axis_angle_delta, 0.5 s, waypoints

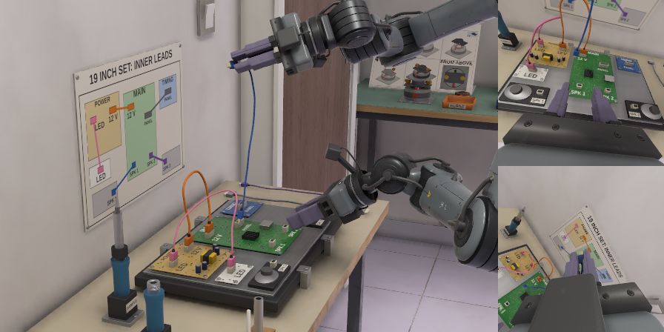R 567 58 415, 92 22 -33, 39 -37 85, 12. L 459 27 116, 84 -8 -53, -9 -100 0, 43. Base. Camera 169 1344 645, 27 -91 -30, -96 -28 0

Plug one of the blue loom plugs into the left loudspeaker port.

right position: 0.0 1.0 0.0; rotation: 0.16 0.32 0.93 0.1; gripper: 0.0
left position: 0.0 0.0 0.0
base: 0.0 0.0 0.0
